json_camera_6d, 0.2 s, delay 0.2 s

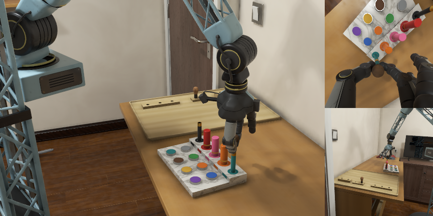R 209 101 1135, 7 86 50, 41 -48 77, 7, tips 0 -20 174, 30 94 176, 0 10 177, -30 94 176. Camera 690, -4 -91 -41
{"arm": {"position": [0.209, 0.101, 1.135], "rotation": [-0.908, -0.156, 0.388, 0.413, -0.483, 0.772], "gripper": 0.007, "thumb": [0.000, -0.020, 0.174], "index": [0.030, 0.094, 0.176], "middle": [0.000, 0.010, 0.177], "ring": [-0.030, 0.094, 0.176]}}

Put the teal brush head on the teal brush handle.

{"arm": {"position": [0.208, 0.113, 1.140], "rotation": [-0.908, -0.165, 0.384, 0.413, -0.497, 0.763], "gripper": 0.000, "thumb": [0.000, 0.009, 0.160], "index": [0.030, 0.094, 0.176], "middle": [0.000, -0.038, 0.142], "ring": [-0.030, 0.094, 0.176]}}
